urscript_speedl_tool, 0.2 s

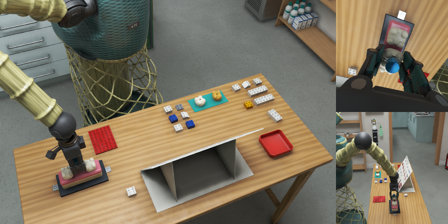R -324 1083 645, 0 100 0, -40 0 92, 45. Base. Camera 1204, 1 77 64, 100 -1 0

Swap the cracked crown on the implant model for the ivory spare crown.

speedl(in_tool([-0.113, -0.010, -0.124, 0.01, -0.01, -0.35]), a=5)
rq_move(172)
set_base([0.000, 0.000, 0.00])
